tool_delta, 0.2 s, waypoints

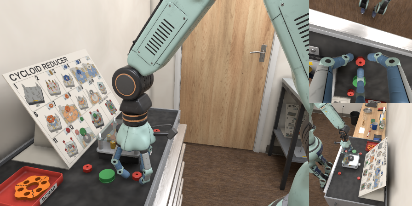R -45 401 508, 1 100 -1, -48 0 -88, 40, tips 0 -28 146, 24 14 146, -24 14 146. Base. Camera 1380, 0 37 93, 100 0 0

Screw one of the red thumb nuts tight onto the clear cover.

R500500502500500500504t500498501i501500501m498501501
